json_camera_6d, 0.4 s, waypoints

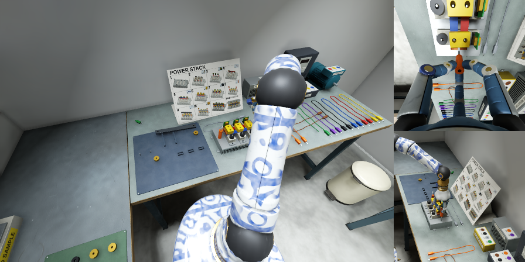R 307 -72 795, 0 63 77, 21 -76 62, 12, tips 0 -14 146, 13 7 147, -12 7 147. Base. Camera 690, 0 -65 -76
{"arm": {"position": [0.307, -0.072, 0.795], "rotation": [-0.979, -0.160, 0.128, 0.205, -0.756, 0.622], "gripper": 0.012, "thumb": [0.000, -0.014, 0.146], "index": [0.013, 0.007, 0.147], "middle": [-0.012, 0.007, 0.147]}, "base": [0.000, 0.000, 0.000]}

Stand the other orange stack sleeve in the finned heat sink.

{"arm": {"position": [0.307, -0.045, 0.827], "rotation": [-0.979, -0.160, 0.129, 0.206, -0.757, 0.621], "gripper": 0.000, "thumb": [0.000, -0.013, 0.147], "index": [0.011, 0.006, 0.147], "middle": [-0.011, 0.006, 0.147]}, "base": [0.000, 0.000, 0.000]}
